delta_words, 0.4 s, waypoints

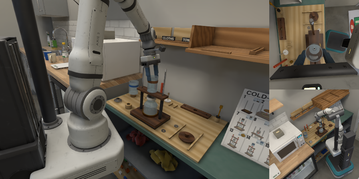R 110 249 750, 18 97 -18, -70 0 -72, 57. Base. Camera 520, 1 40 92, 100 -4 0

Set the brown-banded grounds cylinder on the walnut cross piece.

R down 5 ccw 1 close 12 B501500501
